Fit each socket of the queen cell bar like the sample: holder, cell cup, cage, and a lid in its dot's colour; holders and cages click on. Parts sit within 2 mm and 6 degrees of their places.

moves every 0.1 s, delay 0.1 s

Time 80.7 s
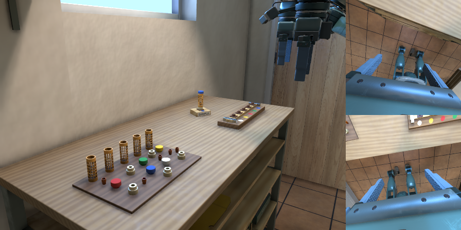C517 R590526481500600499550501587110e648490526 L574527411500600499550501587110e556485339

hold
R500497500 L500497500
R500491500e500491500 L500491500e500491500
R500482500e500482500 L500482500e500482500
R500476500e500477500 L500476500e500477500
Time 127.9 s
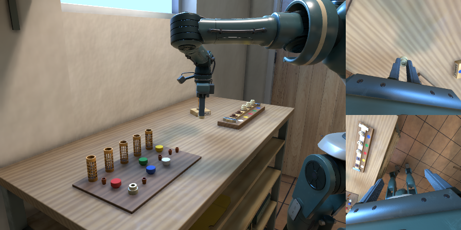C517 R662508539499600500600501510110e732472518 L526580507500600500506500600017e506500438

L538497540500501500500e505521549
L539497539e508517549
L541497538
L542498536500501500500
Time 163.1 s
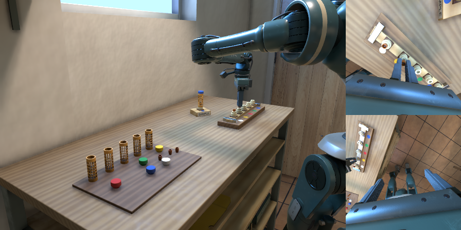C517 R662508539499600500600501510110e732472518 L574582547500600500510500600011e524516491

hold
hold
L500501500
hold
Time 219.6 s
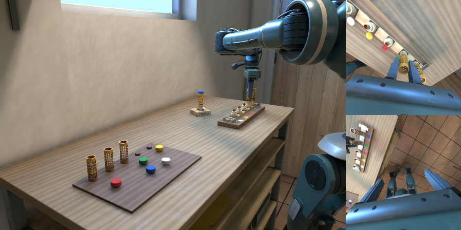C517 R662508539499600500600501510110e732472518 L591576573500600500510500600024e547510512

L500503500
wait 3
L499502500
L499501499
L498502499
hold
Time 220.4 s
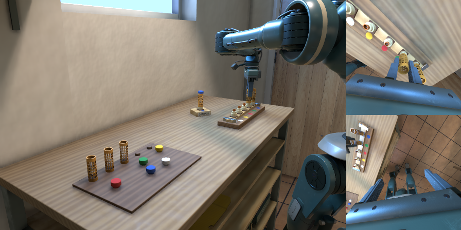C517 R662508539499600500600501510110e732472518 L591576573500600500510500600024e547510512

L499503499
L500503500
hold
hold
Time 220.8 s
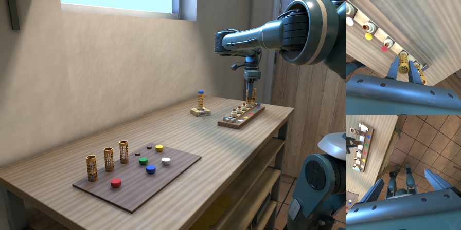C517 R662508539499600500600501510110e732472518 L591577573500600500510500600024e547511512

hold
L500501500
L500503500500500500510
L500503500500500500507
hold
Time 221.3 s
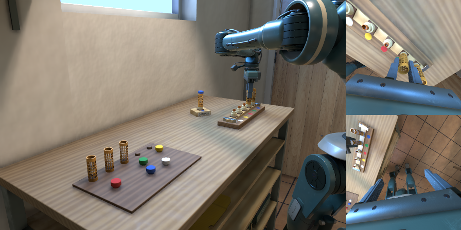C517 R662508539499600500600501510110e732472518 L591578573500600500510500600029e547511512

hold
L501498500
L501487500
L500476500
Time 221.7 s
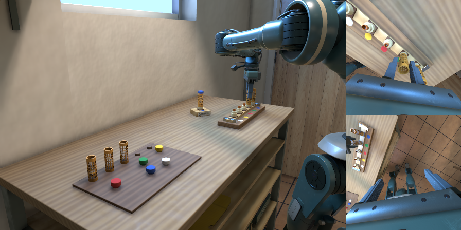C517 R662508539499600500600501510110e732472518 L591578573500600500510500600031e547511512

L499474500
L500480500
L500489500
L500496500
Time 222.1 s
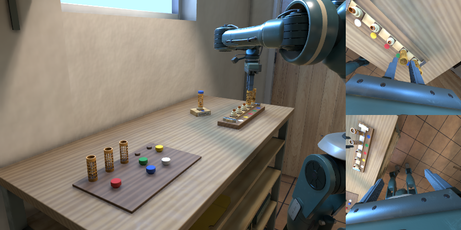C517 R662508539499600500600501510110e732472518 L591568573500600500510500600031e546507512

L500500500
L500500500500500500483
hold
L500499500
hold
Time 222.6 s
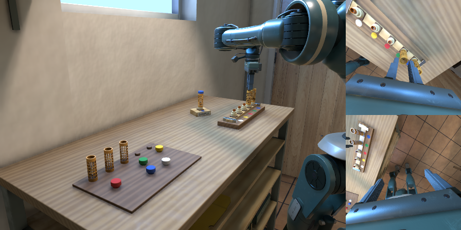C517 R662508539499600500600501510110e732472518 L591567573500600500510500600022e546506512

L500501500
L500506500
L500511500
L500515500
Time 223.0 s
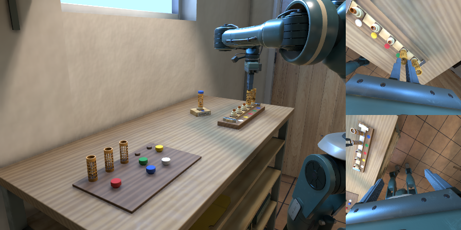C517 R662508539499600500600501510110e732472518 L591568573500600500510500600014e546507512

L500516500
L500515500
L500516500
hold
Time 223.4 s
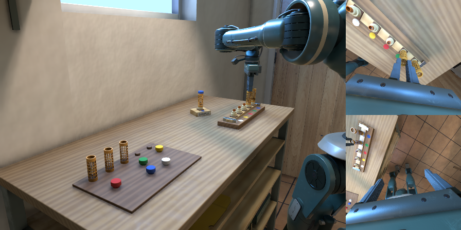C517 R662508538499600500600501510110e732471518 L591570573500600501510499600015e547508512

hold
L500507500
L500498499
L498491498
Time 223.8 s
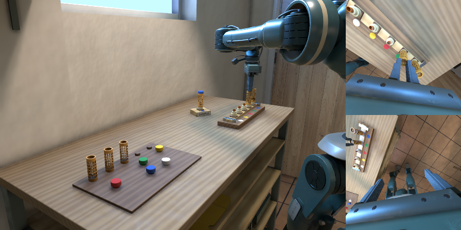C517 R662508539499600500600501510110e732472518 L591570573500600500510500600015e547508512

L495484494500500500504
L484485482501499500500
L472491471500498500503
L463498464500498500500
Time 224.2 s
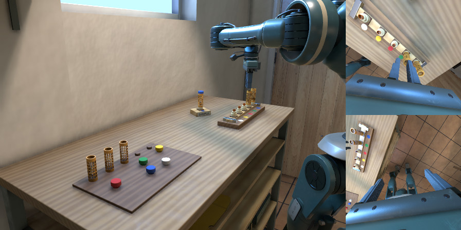C517 R662508539499600500600501510110e732472518 L587565568500600500509500600021e542505509

L462501460500498500503e459495464
L461503458500498500500
L461503459499497500503
L460504459499497500500
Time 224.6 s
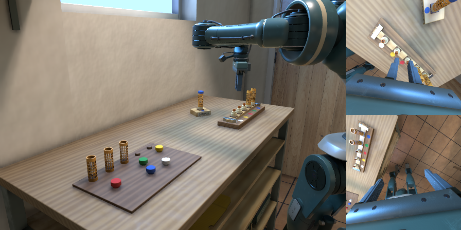C517 R662508539499600500600501510110e732472518 L570565551500600501506499600027e525504494

L461504459499498500503
L461503459500498500500
L461503459500498500503
L460503459499498500500
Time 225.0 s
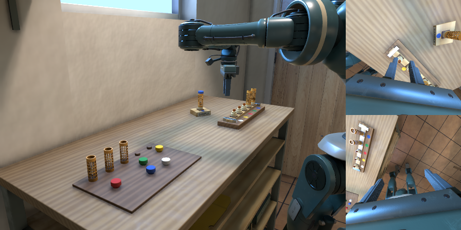C517 R662508539499600500600501510110e732472518 L556566536500600501503499600030e512504474

L460503459499498500503
L460503459500497501500
L461503459
L461503459499498500500
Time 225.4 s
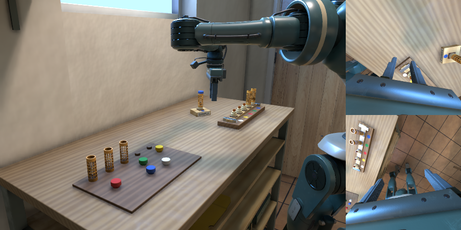C517 R662508539499600500600501510110e732472518 L537568517500600501499499600036e506502451

L461503460499498500500
L460503460500497500500
L460503459500497500500e510495453
L461503459e512497456
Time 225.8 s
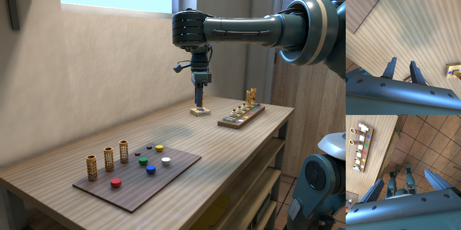C517 R662508539499600500600501510110e732472518 L522569502500600501496499600036e507499429

L461503459500498500500e514498461
L460503459500497500500
L461503459
L461503459499498501500
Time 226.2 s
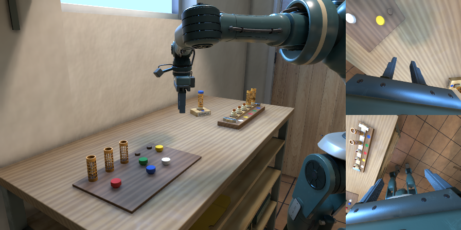C517 R662508539499600500600501510110e732471518 L505570485501600501492499600036e513498411

L460503459499498501500
L460503460500497500500e512499481
L461503460e510502485
L461502459500498500500e509502487
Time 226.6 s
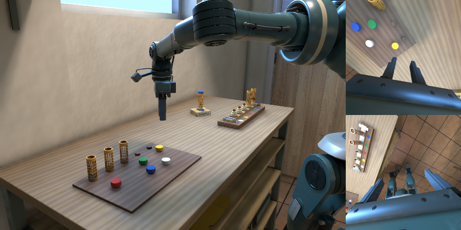C517 R662508539499600500600501510110e732472518 L488571468500600500489500599036e519496402

L460502459500498501500e507502490
L460503460500497501500e503502496
L462504461e500504499
L467507466499498500500
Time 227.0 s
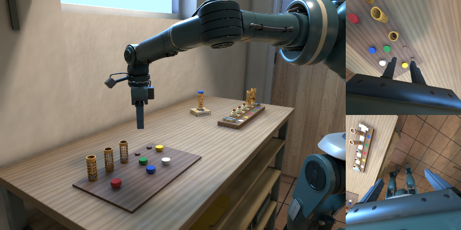C517 R662508539499600500600501510110e732472518 L469572449500600501485499599036e521497397

L473510472
L483513483500499501500
L493510494
L499506499
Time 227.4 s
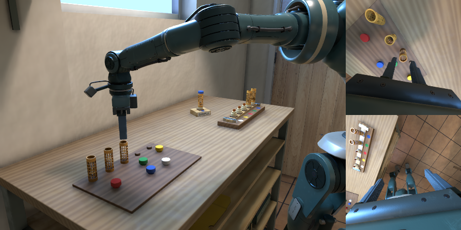C517 R662508539499600500600501510110e732471518 L460576439500600500484500599036e520499399

L500502500
hold
hold
L500510501
L500520501
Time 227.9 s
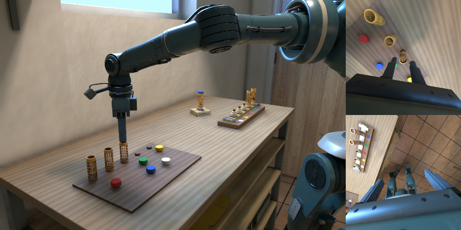C517 R662508539499600500600501510110e732471518 L459577439500600500484500599036e520499399

L500524501
L500522501
L500516500e497508504
L500510500
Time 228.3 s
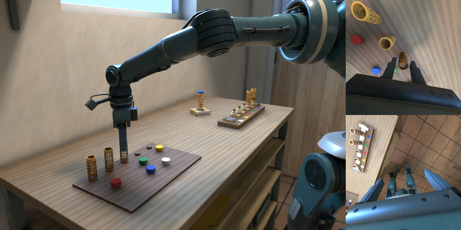C517 R662508539499600500600501510110e732471518 L459586439500600500484500599036e518502402

hold
hold
hold
L500500500500500500485
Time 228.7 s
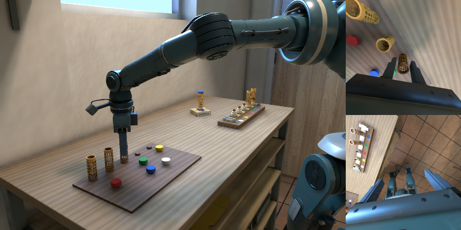C517 R662508539499600500600501510110e732471518 L459589439500600500484500599036e518503402

hold
hold
hold
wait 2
L501492501
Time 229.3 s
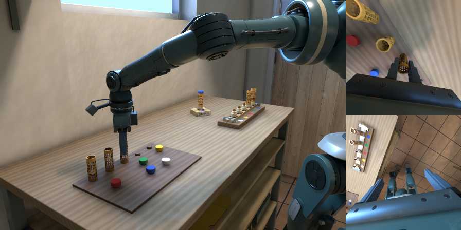C517 R662508539499600500600501510110e732472518 L459589439500600500484500599024e518503402

L503483503
L512480512500501500500
L522483522
L532489531500502500500e504495494
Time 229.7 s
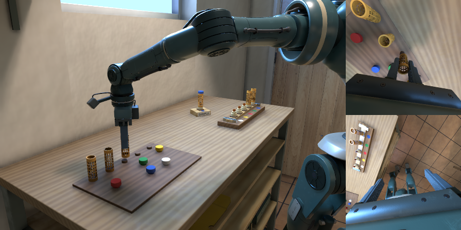C517 R662508539499600500600501510110e732472518 L460584440499600500484500599024e519501400

L538493537500503499500e501497499
L540495540e498497503
L540495541500502500500e496496506
L540495540500503500500e494498509
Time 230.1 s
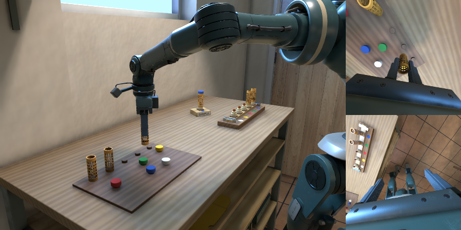C517 R662508539500600500600500510110e732472518 L476580456500600500487500599024e520498399

L541496540e491500514
L540496540500502499500e489501518
L540495541500503500500e488503520
L540495540500503500500
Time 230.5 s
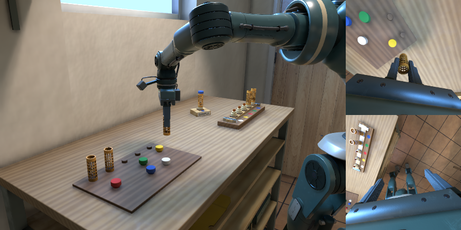C517 R662508539499600500600501510110e732471518 L494578473500600500491500600024e516498405

L540495540500503499500
L540496540500502499500
L540496541500502500500
L540495540500502500500
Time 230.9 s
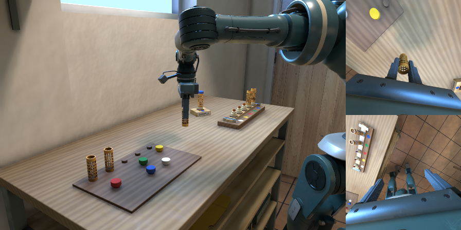C517 R662508539499600500600501510110e732472518 L511576489500600500495500600024e511499417

L540495540500503499500
L541495541500503499500
L541495541500503500500
L540495540501502500500
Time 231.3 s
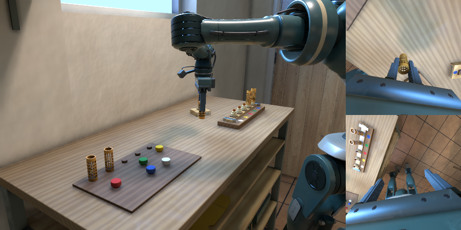C517 R662508539499600500600501510110e732472518 L526574504500600500498500600024e506501436

L540495540501502500500e502502554
L539495540500502500500e507499556
L540495541500503500500
L540496541500503499500
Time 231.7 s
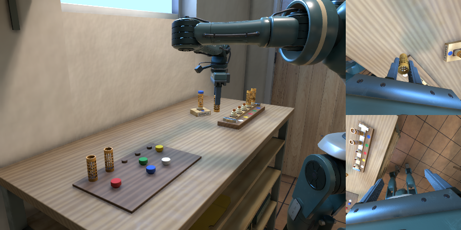C517 R662508539500600500600500510110e732471518 L543572521499600500501500600024e507502459

L540495540500503499500
L540495540
L540495540501502500500
L540496541501503500500
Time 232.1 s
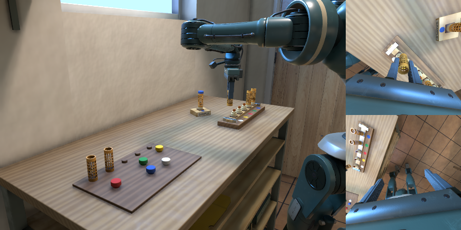C517 R662508539500600500600500510110e732472518 L562570540500600499505501600024e516503482

L539497540501503500500
L533501533500502500500
L525504525
L514508515501501500500
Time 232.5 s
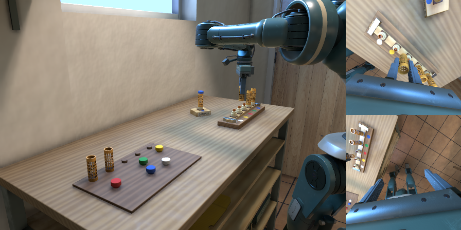C517 R662508539499600500600501510110e732472518 L578569556500600500509501600024e529504499

L506509507
L501508502
L500505501
hold
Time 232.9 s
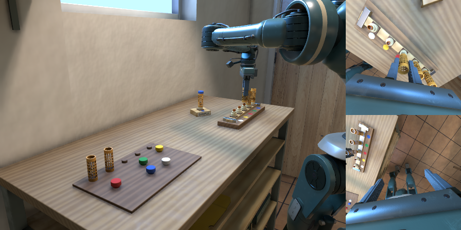C517 R662508539499600500600501510110e732472518 L582572560499600500510500600024e534506503

hold
hold
L500504499
L500508500
L500508500
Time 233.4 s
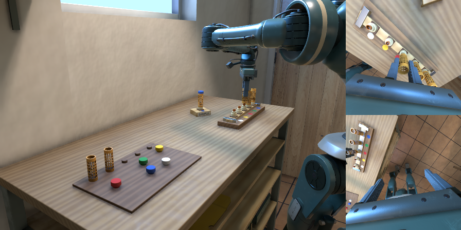C517 R662508539499600500600501510110e732472518 L583573560500600500510500600024e534506503

L500506500
L500505500
L500505500
hold
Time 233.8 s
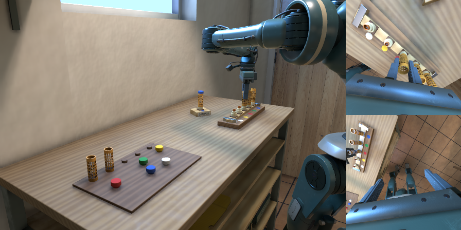C517 R662508539499600500600501510110e732472518 L583576560500600500510500600024e534507503

hold
L500502500
hold
L499501500
L498501500
L498502500
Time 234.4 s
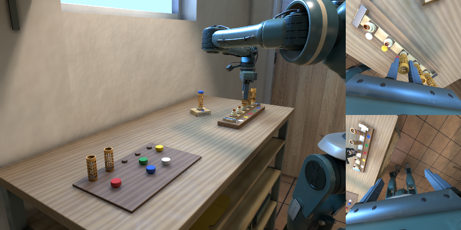C517 R662508539499600500600501510110e732472518 L583576560499600500510500600024e534507503

L500502500
hold
L500501500
hold
hold
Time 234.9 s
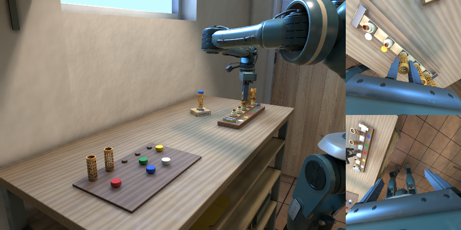C517 R662508539499600500600501510110e732472518 L582577560500600500510500600024e534508503

L500502500
L500503500500500500507
L500503500
hold
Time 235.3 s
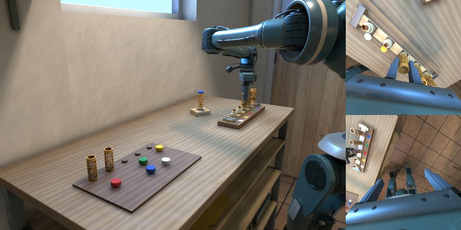C517 R662508539499600500600501510110e732472518 L582578560500600500510500600025e534508503

hold
L501498499
L501487499
L500475500e499486501
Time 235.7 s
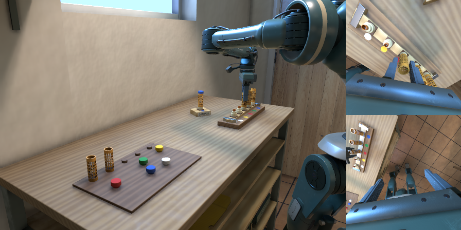C517 R662508539499600500600501510110e732472518 L582578560500600500510500600031e534508503

L500473501
L500480500499500500484
L500489500
hold
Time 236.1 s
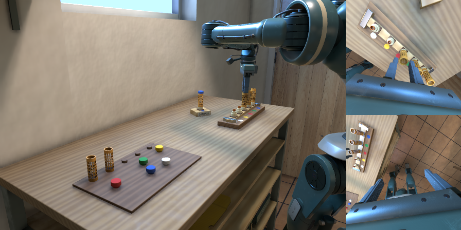C517 R662508539499600500600501510110e732472518 L582568560500600500510500600025e533503503

L500504500
L500511500
L499516500
L499517500
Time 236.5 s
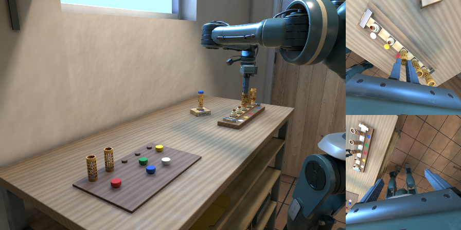C517 R662508539499600500600501510110e732472518 L582570560500600500510500600015e533504503

L500516500
hold
hold
L500507500
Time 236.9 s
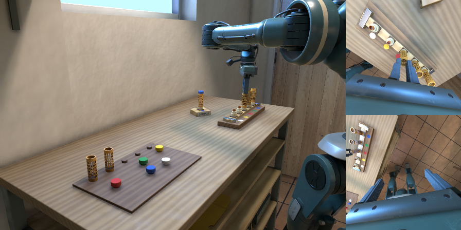C517 R662508539499600500600501510110e732472518 L582570560500600500509500600015e534504503

L500498499
L498491498
L495484494501499499503
L484485482501498500500
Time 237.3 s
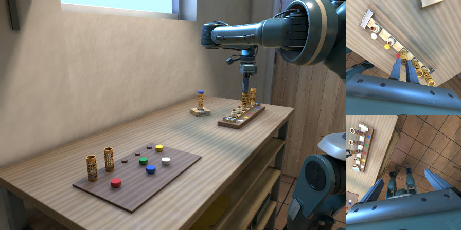C517 R662508540499600500600501510110e732472518 L582568560500600500510501600015e533504503

L472491471500497500506
L464498464500496500500
L462501461500495500503
L461503458499495500500
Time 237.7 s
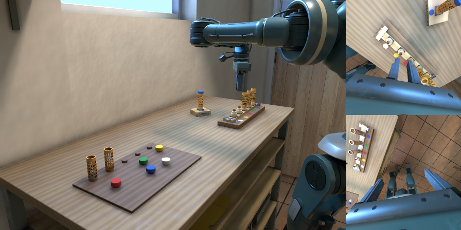C517 R662508539499600500600501510110e732472518 L572564549500600501505499600021e523502492

L461503458499496500503
L461504459500496500500
L461504459500495500504
L461503459499495500500
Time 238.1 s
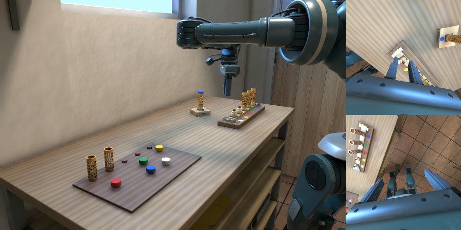C517 R662508539499600500600501510110e732472518 L553566530500600501498499600031e511502471

L461502459499496500503
L460503459500496500500
L460504459500495501503
L461503459499495501500
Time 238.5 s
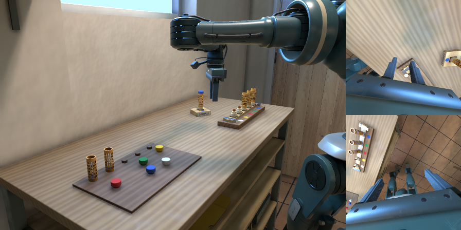C517 R662508539499600500600501510110e732472518 L536567513500600501491499600037e506502447

L461503460499496500500e506498448
L461503460500496500500e510499449
L460503459500495500500e513500452
L461503459500495500500e514499456
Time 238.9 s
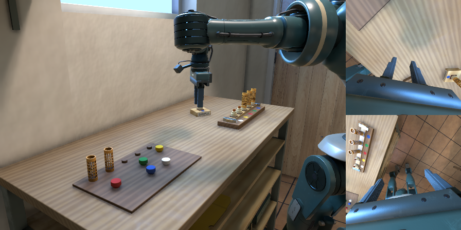C517 R662508539499600500600501510110e732472518 L522568498500600500486500599037e508501424

L461503459500495500500e517499461
L461503459500496501500e517498466
L461503459499496501500e516499472
L460503459499495500500
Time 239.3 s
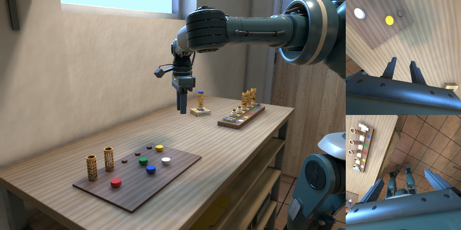C517 R662508539499600500600501510110e732472518 L503569479500600501478499598037e515500407

L460503460500495500500
L461503460500495500500
L461503460500496500500e511501485
L461503459500496500500e508505489
